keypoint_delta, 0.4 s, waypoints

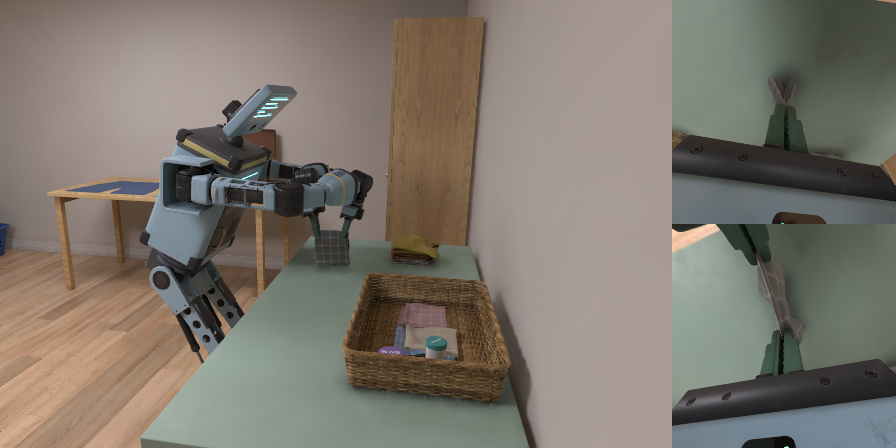R 35 487 1715, -26 96 7, 29 0 96, 3. L -64 489 1738, 19 98 -6, 30 1 96, 3. Base. Camera 622, 0 25 97, 100 -1 0

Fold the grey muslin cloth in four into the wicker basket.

R491477486510501519514501507 L505479514504499484499499496 B500500500
